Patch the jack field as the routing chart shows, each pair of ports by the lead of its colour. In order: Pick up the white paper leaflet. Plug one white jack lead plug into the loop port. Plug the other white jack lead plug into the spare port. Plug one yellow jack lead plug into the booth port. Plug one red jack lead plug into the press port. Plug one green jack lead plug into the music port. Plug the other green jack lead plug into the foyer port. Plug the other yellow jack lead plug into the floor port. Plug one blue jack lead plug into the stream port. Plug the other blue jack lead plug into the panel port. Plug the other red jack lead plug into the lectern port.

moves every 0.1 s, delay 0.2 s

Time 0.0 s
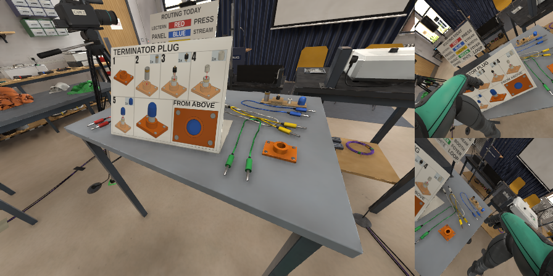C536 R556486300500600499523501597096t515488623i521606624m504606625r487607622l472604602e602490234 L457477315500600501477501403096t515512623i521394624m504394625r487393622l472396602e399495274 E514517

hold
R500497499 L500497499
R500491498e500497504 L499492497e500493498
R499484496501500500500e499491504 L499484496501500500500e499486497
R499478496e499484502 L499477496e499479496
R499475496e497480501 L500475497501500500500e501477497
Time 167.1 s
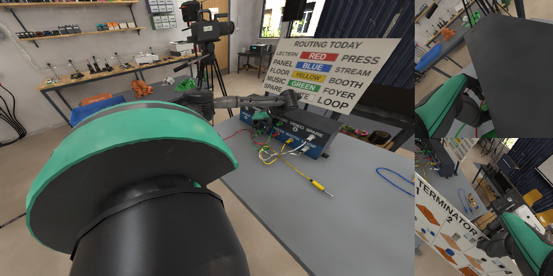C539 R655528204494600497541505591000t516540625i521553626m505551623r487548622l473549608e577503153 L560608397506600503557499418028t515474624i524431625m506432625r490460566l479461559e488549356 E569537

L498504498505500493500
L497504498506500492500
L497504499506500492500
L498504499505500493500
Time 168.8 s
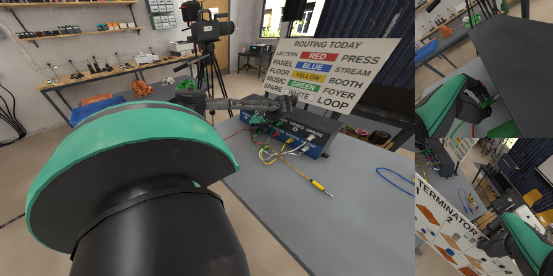C539 R655528204494600497541505591000t516540625i521553626m505551623r487548622l473549608e577503153 L559610396516598510557499418014t515468625i524438625m506440626r490460566l479461559e482549356 E569537

Lt500498499i500501500m500502499
Lt501491498i499503499m500506498r500500499
Lt501483495i499506498m500508497r500500497l500500497
Lt502478492i498509496m499510495
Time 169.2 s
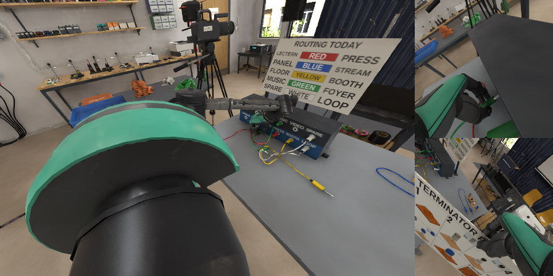C539 R655528204494600497541505591000t516540625i521553626m505551623r487548622l473549608e577503153 L559610396515598510557499418012t515468624i524440626m506441626r490460566l479461559e483549356 E569537

Lr500500497
Lt502481493m499511495r500500497l501499498
Lt502481493i499509497l501499498
L499499500r500500497l501499498
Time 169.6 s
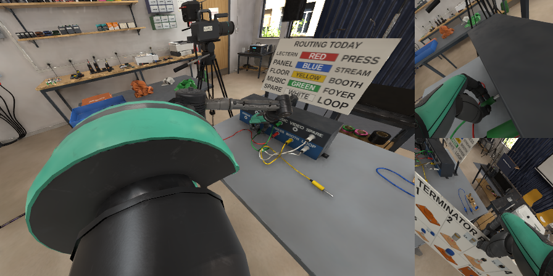C539 R655528204494600497541505591000t516540625i521553626m505551623r487548622l473549608e577503153 L559610396515598510557499418009t515465624i523441625m506441625r490460562l479461556e483549356 E569537

Ll500500498
Lr500499497l500500498
L500499500499500501500
L500497501498500503500l500499498
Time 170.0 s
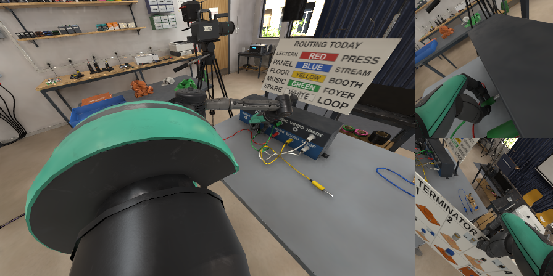C539 R655528204494600497541505591000t516540625i521553626m505551623r487548622l473549608e577503153 L559609396515598510557499418009t515465624i524441625m506441625r490460559l479460553e483549356 E569537

L501496501497500505500e510497500
L501496501496500506500r499499499
L501496501496500505500
L500497501497500504500
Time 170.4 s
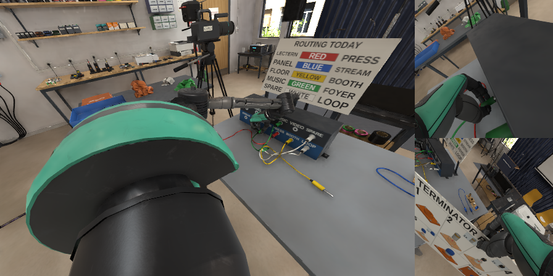C539 R655528204494600497541505591000t516540625i521553626m505551623r487548622l473549608e577503153 L559608396509599506557500418009t515465624i523441625m506441625r490459557l479459551e486548356 E569537

Lr500499499
hold
L500499500
hold
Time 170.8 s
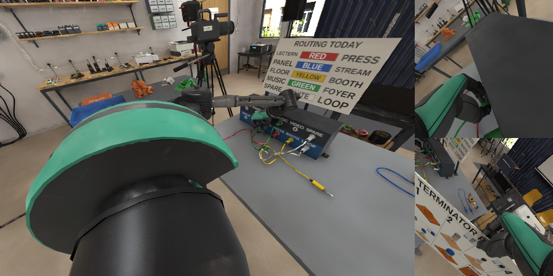C539 R655528204494600497541505591000t516540625i521553626m505551623r487548622l473549608e577503153 L559608397506600503557499418009t515465624i523441625m506441625r490458556l478459551e488548356 E569537

hold
L501499501500499500500
L503499502
L505499503500499500500
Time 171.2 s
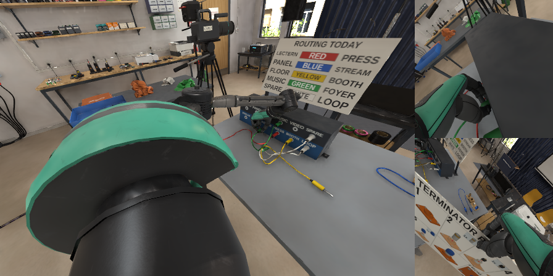C539 R655528204494600497541505591000t516540625i521553626m505551623r487548622l473549608e577503153 L559608397505600503558499418009t515465624i523441625m506441625r490458556l478459551e488548356 E569537

L506499504500499500500
L506499504500499500500
L507499504
hold
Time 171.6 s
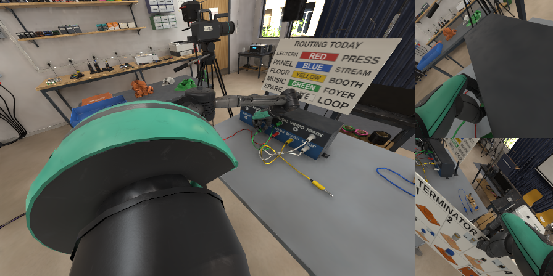C539 R655528204494600497541505591000t516540625i521553626m505551623r487548622l473549608e577503153 L561607398505600503559499419008t514465624i523442625m506441625r490458556l478459551e491549356 E569537

hold
hold
L500500499t502490497i499504499m500506498
L498500498500499499500t499500500i500501500m500501500
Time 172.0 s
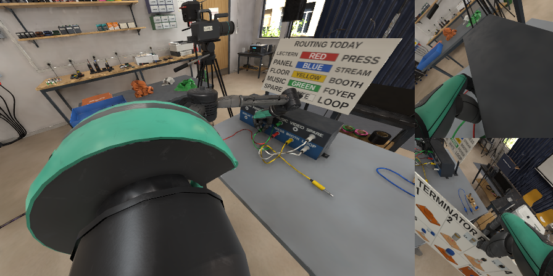C539 R655528204494600497541505591000t516540625i521553626m505551623r487548622l473549608e577503153 L562607398505600503559500419008t514465624i523442625m506441625r490458556l478459551e492549356 E569537

L494500496500498499500t500501500i500499500m500499500
L490500493500497500500t499501500i500499500m500499500
L486501490500496500500t500502499i500498499m500498499
L485500489500495500500t500503500i500497500m500498500
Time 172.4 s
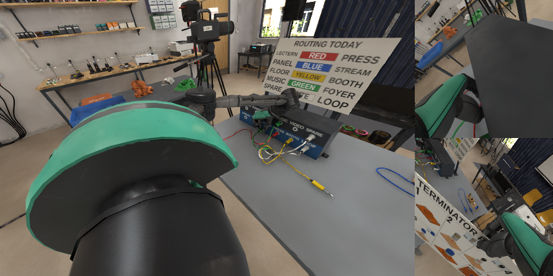C539 R655528204493600497541505591000t516540625i521553626m505551623r487548622l473549608e577503153 L560608397505600503561499421012t514467624i523440625m507439626r490458556l478459551e489549356 E569537

L487500492500496500500t500505500i500495500m500495500r500500503l500500502
L492500495r500501504l500501503
Lt501502500i500498500r500503504l501502506
Lr500501505l500502505
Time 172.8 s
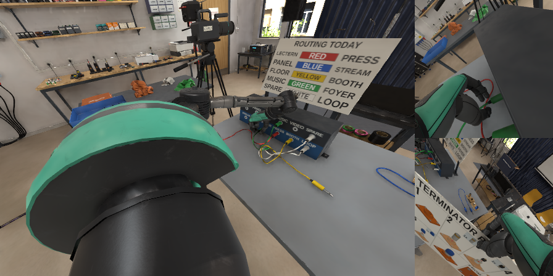C539 R655528204494600497541505591000t516540625i521553626m505551623r487548622l473549608e577503153 L555608394505600504565500424021t514471624i523435625m507435626r490458559l478459553e485548356 E569537

Lr500500504l500500503
L500499500500499500500r500499503l500500502
Lr500500502
Lr500500502
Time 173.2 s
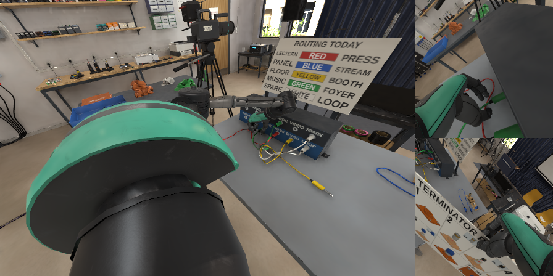C539 R655528204494600497541505591000t516540625i521553626m505551623r487548622l473549608e577503153 L555608393505600504565499424022t515471624i524435625m507434626r490459564l478460558e485548356 E569537

L499500500500497500500t500496500i500504500m500506499l500500501
L500501500500492500500r500500501
L500501500500488500500t500496500i500504500m500506500
L500500501500486500500t500496500i500504500m500504500
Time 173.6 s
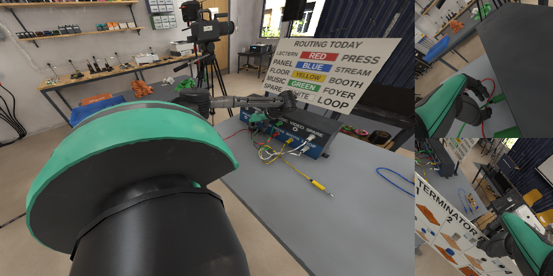C539 R655528204494600497541505591000t516540625i521553626m505551623r487548622l473549608e577503153 L555608393505600504569499428016t515469624i524438625m507439625r490459566l478461559e487549356 E569537

L500500500500489500500i500504500m500505500
L501500500500494500500t500496500i500504500m500505500
L501500501t500496500i500504500m500505500
L502499502t500496500i500504500m500505500
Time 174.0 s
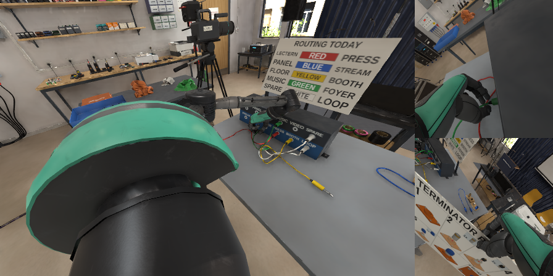C539 R655528204494600497541505591000t516540625i521553626m505551623r487548622l473549608e577503153 L555608393504600504579499439007t515465624i524442625m507444625r490459566l478461559e491550355 E569537

L505499502t500496500i500505500m500506500
L507499503t501500500i500505500m499507499
L509499505m499503499
L510499506t502490497i499504498m499506497r500500499
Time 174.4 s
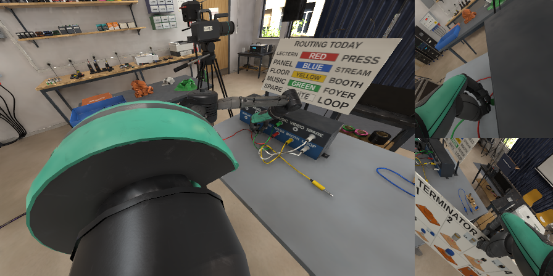C539 R655528204494600497541505591000t516540625i521553626m505551623r487548622l473549608e577503153 L556608394504600504579500439001t514463625i524446626m507448627r490459566l478461559e493550355 E569537

L512500506t502482494i498507497m499509495r500500497l501500497
L513500506t503477491i497510495m499512493
L512500507r500500497
Lt504479492r500500497l501499498
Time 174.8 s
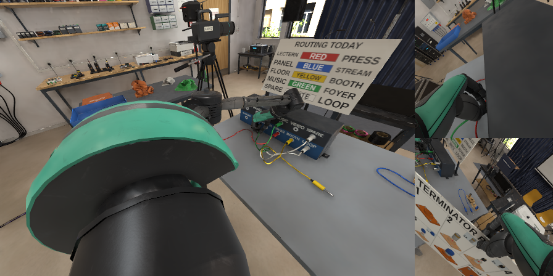C539 R655528204494600497541505591000t516540625i521553626m505551623r487548622l473549608e578503153 L559608396503600504579500439000t513461624i523446626m506448626r490460563l479461557e497551355 E569537

Ll501499498
Lr500500497l500500498
Ll500500498
hold
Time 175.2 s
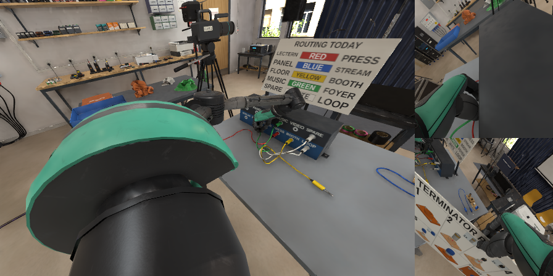C539 R655528204494600497541505591000t516540625i521553626m505551623r487548622l473549608e577503153 L560608397503600504579500439000t513460624i523445626m506448626r490460560l479460555e498551354 E569537

L501499500t503488495i500506497m500505496r500500501l501500500
L498499499t502504499i501494500m501492499r500500503l500500502
L497499499t502514500i501487500m501484499r500500503l500501506
L497499499t501516501i500487500m500484500l500501505
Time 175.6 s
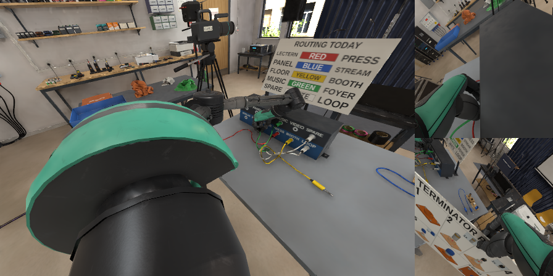C539 R655528204494600497541505591000t516540625i521553626m505551623r487548622l473549608e577503153 L559608396504600504579499439001t514461624i524444625m506445626r490460560l479460554e496551354 E569537

Li500490500m500489500r500500502
L498500499t500505500i500496500m500496500r500500502
Lt500501500i500499500r500500502
Lm500501500r500500502
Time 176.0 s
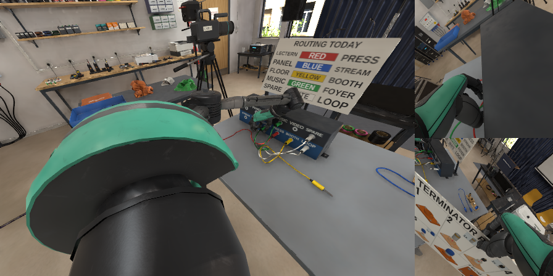C539 R655528204494600497541505591000t516540625i521553626m505551623r487548622l473549608e577503153 L558608396504600504579499439031t515476624i524430625m506430625r490460563l479461559e495551355 E569537

Lr500500502
L498494499498500498500
L495484496495501494500
L492474489492505490500
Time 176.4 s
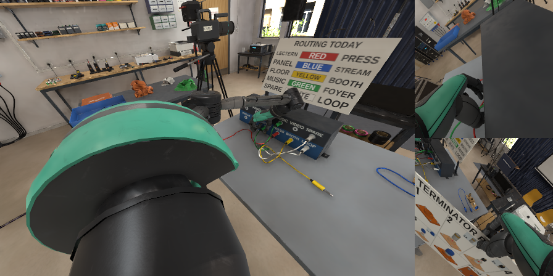C539 R655528204494600497541505591000t516540625i521553626m505551623r487548622l473549608e577503153 L558607395505600503579498439031t515476624i524430625m506431625r491460566l479461559e494550355 E569537

L489469480490510488500e460481507
L487466469489517489500
L487465459489524491500
L488466453491532494500
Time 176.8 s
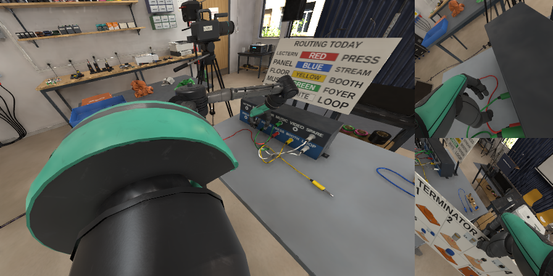C539 R655528204494600497541505591000t516540625i521553626m505551623r487548622l473549608e577503153 L555596388519598490569480430030t515476624i524430625m506431625r491460566l479461559e479544357 E569537

L489467449495537497500
L493471447497540499500
L499476446498542500500
L508484447499543501500
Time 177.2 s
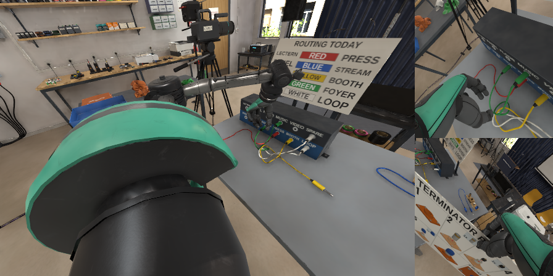C539 R655528204493600497541505591000t516540625i521553626m505551623r487548622l473549608e577503153 L550583367515596475528471408030t515476624i524430625m506431625r491460566l479461559e465538356 E569537

L518494449500543501500
L529506453500542500500
L537517459499542500500
L542524465500540499500
